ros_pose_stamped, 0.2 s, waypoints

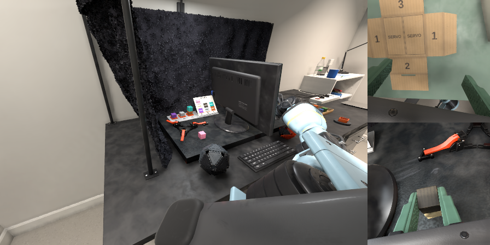R 38 -971 834, 50 -62 -61, -78 -63 0, 29. L 355 222 946, 2 21 -98, 51 -84 -17, 110. Base. Head -69 27. Camera 190 -85 1191, 32 -83 -46, -93 -36 0
right_pose: {position: {x: 0.0378, y: -0.9706, z: 0.8336}, orientation: {x: 0.809, y: -0.386, z: 0.400, w: 0.192}}
right_gripper: {position: 0.0292}
left_pose: {position: {x: 0.3555, y: 0.2225, z: 0.9455}, orientation: {x: -0.960, y: -0.261, z: -0.037, w: 0.098}}
left_gripper: {position: 0.1100}
base: {forward: 0.0000, left: 0.0000, turn_left: 0.000}
head: {pan: -1.201, tilt: 0.478}

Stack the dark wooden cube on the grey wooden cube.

right_pose: {position: {x: 0.0391, y: -0.9668, z: 0.8550}, orientation: {x: 0.809, y: -0.386, z: 0.400, w: 0.192}}
right_gripper: {position: 0.0213}
left_pose: {position: {x: 0.3555, y: 0.2226, z: 0.9456}, orientation: {x: -0.960, y: -0.261, z: -0.037, w: 0.098}}
base: {forward: -0.0002, left: -0.0002, turn_left: 0.000}
head: {pan: -1.200, tilt: 0.479}
